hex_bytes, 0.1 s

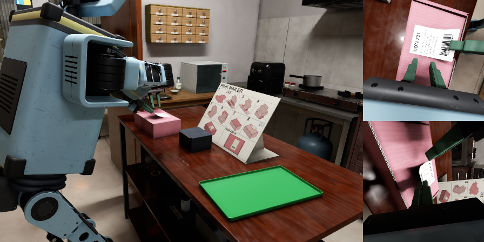R -159 363 1280, 65 62 43, 52 -79 33, 0. L -138 357 1364, 20 93 -32, -84 0 -54, 28. Base. Camera 481, 1 31 95, 100 -2 0

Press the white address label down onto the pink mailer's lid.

8047D9818800800800FF784A7F584B800800800BDE800800800
